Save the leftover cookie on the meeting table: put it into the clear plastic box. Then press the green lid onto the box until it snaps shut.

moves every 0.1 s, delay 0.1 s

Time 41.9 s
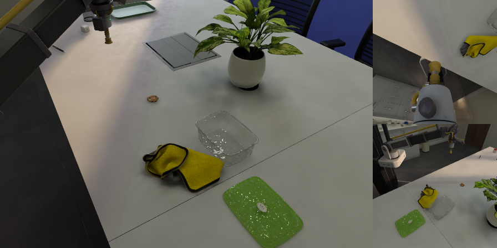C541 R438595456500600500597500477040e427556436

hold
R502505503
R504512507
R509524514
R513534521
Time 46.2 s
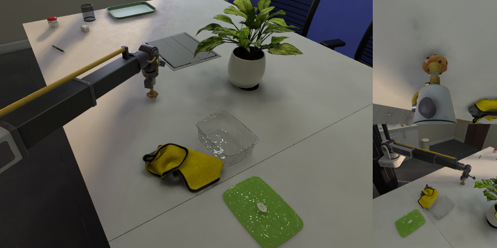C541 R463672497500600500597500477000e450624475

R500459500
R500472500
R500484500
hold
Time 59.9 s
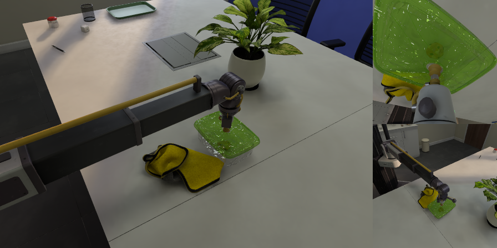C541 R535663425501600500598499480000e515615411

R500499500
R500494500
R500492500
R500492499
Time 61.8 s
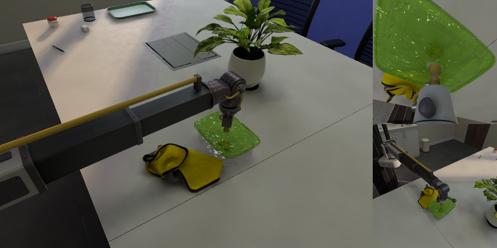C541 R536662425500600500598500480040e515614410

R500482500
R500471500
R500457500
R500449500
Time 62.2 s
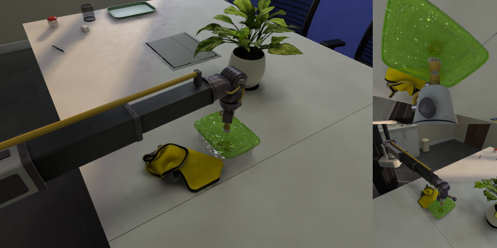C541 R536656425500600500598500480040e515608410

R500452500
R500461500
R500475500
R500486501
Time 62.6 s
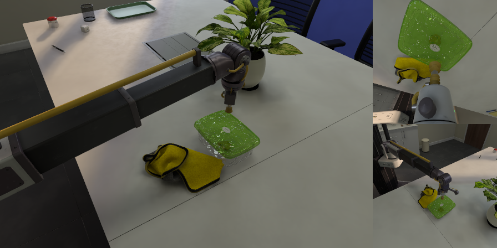C541 R536637425500600500598500480040e515592410

hold
R500499500
hold
hold
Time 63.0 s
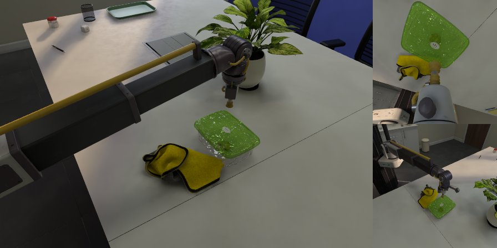C541 R536634425500600500598500480040e515589411

hold
hold
hold
hold
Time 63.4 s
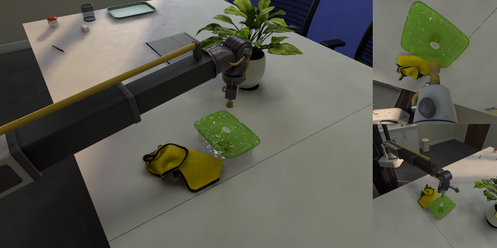C541 R536634425500600500598500480040e515589411

hold
hold
hold
hold
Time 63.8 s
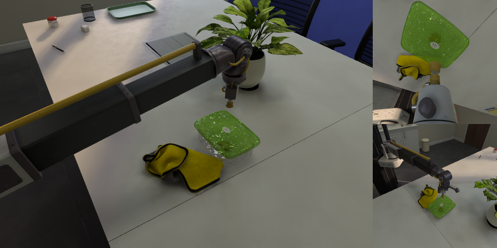C541 R536634425500600500598500480040e515589411

done
